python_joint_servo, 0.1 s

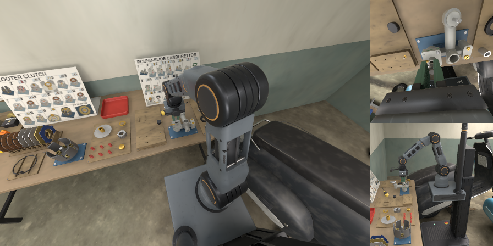R joints -10 12 117 0 52 11, 438 68 124, -1 0 -100, -2 -100 0, 13. Torso joints 459. Base. Head -17 54. Camera 10 145 650, 57 -17 -80, -29 -96 0
arm.servo_j([-0.177, 0.208, 2.040, 0.004, 0.899, 0.194])
arm.gripper.move(0.013)
torso.move(0.459)
base.move(0.000, 0.000, 0.000)
head.move(-0.295, 0.935)

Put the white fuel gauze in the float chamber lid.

arm.servo_j([-0.173, 0.207, 2.055, 0.009, 0.873, 0.195])
arm.gripper.move(0.000)
